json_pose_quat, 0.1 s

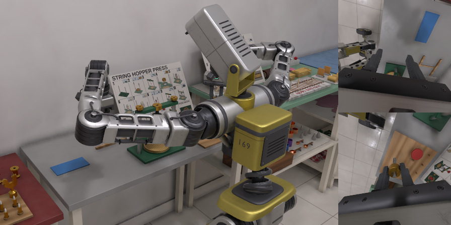R 327 -212 209, 0 -1 -100, 83 55 0, 27. L 384 332 231, 0 0 -100, 100 -6 0, 59. Base. Camera -699 970 854, 68 -60 -42, -65 -76 3
{"right": {"position": [0.327, -0.212, 0.209], "rotation": [0.004, 0.472, 0.882, -0.004], "gripper": 0.027}, "left": {"position": [0.384, 0.332, 0.231], "rotation": [0.001, -0.727, -0.686, -0.001], "gripper": 0.059}, "base": [0.000, 0.000, 0.000]}

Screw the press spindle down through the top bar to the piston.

{"right": {"position": [0.330, -0.167, 0.233], "rotation": [0.000, 0.330, 0.944, 0.000], "gripper": 0.000}, "left": {"rotation": [0.001, -0.727, -0.687, 0.000]}}
